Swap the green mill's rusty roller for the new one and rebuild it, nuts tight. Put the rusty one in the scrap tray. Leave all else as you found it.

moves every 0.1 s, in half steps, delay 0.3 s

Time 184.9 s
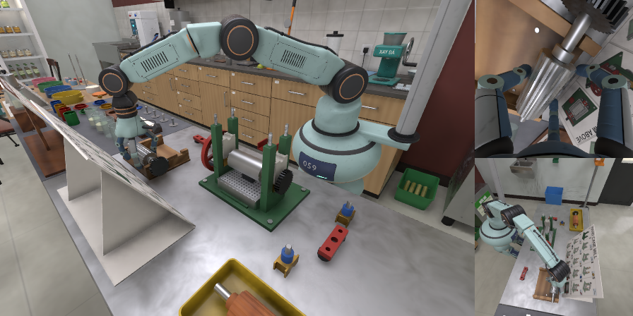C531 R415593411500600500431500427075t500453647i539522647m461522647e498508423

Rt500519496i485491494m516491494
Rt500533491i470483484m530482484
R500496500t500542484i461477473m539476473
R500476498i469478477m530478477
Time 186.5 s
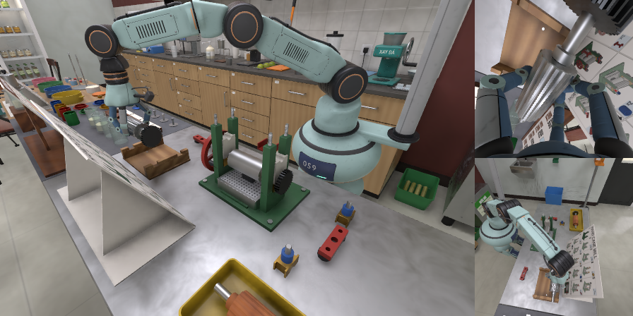C531 R415569411499600500431499427037t500456646i506516639m494516639e501500424

hold
hold
hold
R504492500
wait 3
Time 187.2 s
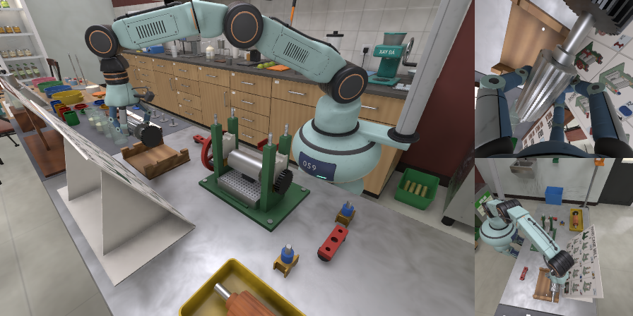C531 R415569411499600500431499427037t500456646i506516639m494516639e501500424

R511466505
R523436511
R532404518
R540390521
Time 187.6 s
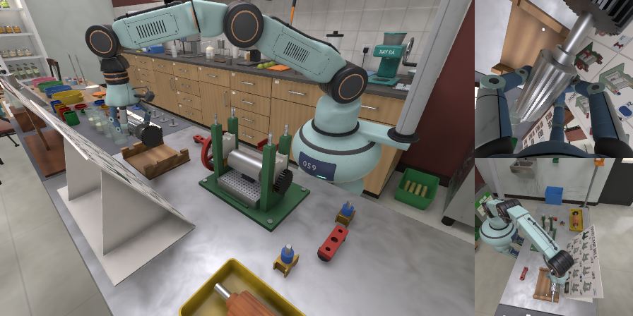C531 R416569411500600500431499427037t500456647i506516639m494516639e501500424

R548382518
R557386511
R575402493
R594424471504500498500
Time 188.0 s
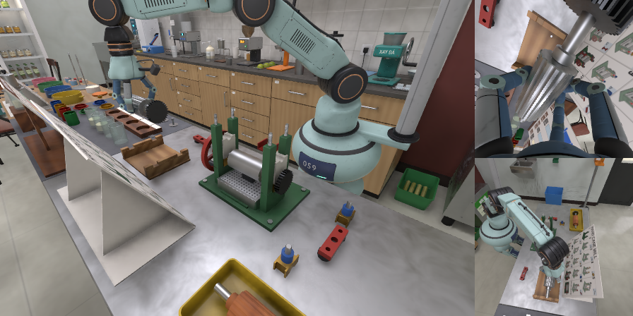C531 R423550415499600499431499427037t500456646i506516639m494516639e508488426

R604454452
R608476440
R608490436
R608492436502500500500
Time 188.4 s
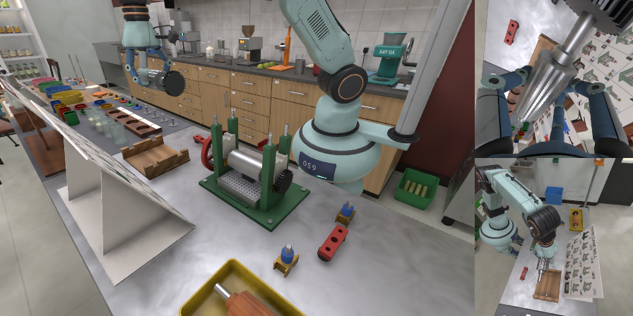C531 R440532412499600501431499427037t500456646i506516639m494516639e524471426

R609492434
R609492434m517477481
R609492434
R607492434
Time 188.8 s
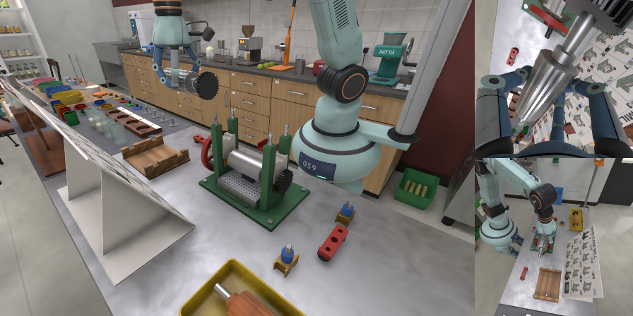C531 R463532398498600501431499427037t500456646i506516639m494516639e544459423

R606492436502498498500
R604496438
R589516446
R569540458
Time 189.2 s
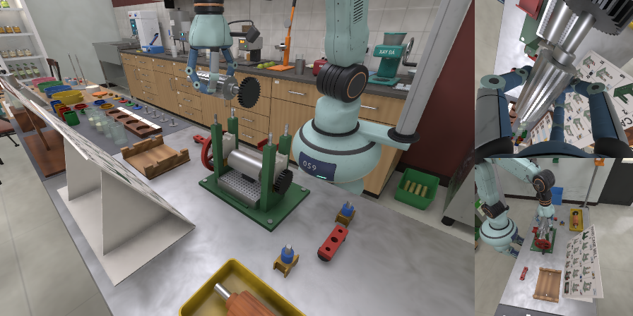C531 R487532383497600502431499427037t500456646i506516639m494516639e560452424

R537548476
R513542491500500498500
R502524498
hold
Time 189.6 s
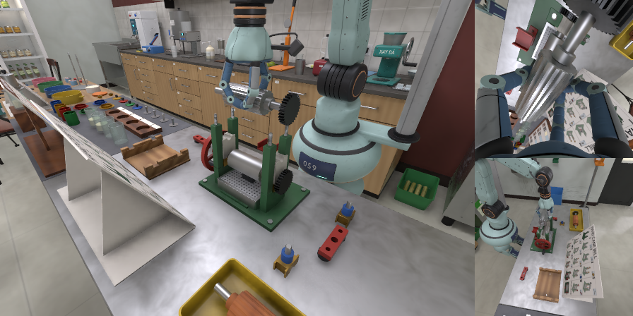C531 R504538373498600502432500427037t500456646i506516639m494516639e567450427

R500494500
hold
hold
hold
hold
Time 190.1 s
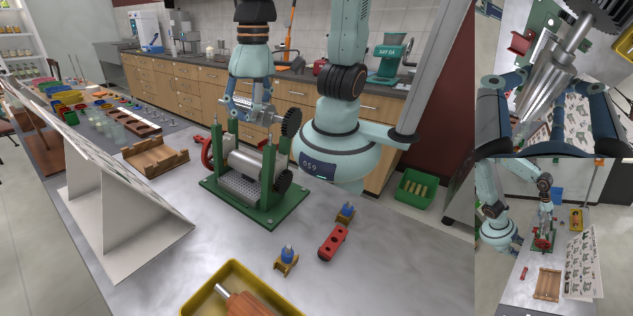C531 R505544372498600502432500427037t500456646i506516639m494516639e566451425

R498492500
hold
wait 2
R502514502
R500538502
